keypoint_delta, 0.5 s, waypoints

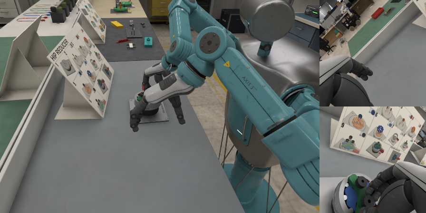R -11 459 735, 0 100 0, -79 0 61, 22, tips 15 28 124, 23 66 125, 6 64 124. L 9 349 417, -1 100 0, 99 1 17, 96, tips 15 12 123, 21 -106 124, 4 -106 125. Base. Camera 1409, 2 58 81, 100 -3 0

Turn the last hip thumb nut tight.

R498500500513501542491501460t500500500i500500500m500502501 L500500500 B500500500
